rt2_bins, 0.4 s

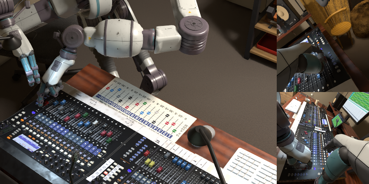R 361 -566 274, 0 0 -100, 100 0 0, 119, tips 21 -14 152, 30 130 154, 6 130 155. L 375 -480 111, 0 2 -100, -40 91 2, 0, tips 44 -96 117, 40 -136 149, 7 -50 80. Camera 1659 -816 1378, -63 34 -70, 49 87 -2

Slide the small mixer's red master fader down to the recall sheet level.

0 128 128 128 128 128 128 0 128 128 128 128 128 128 128 128 128 119 147 123 128 128 128 255 128 128 128 128 128 128 128 128 128
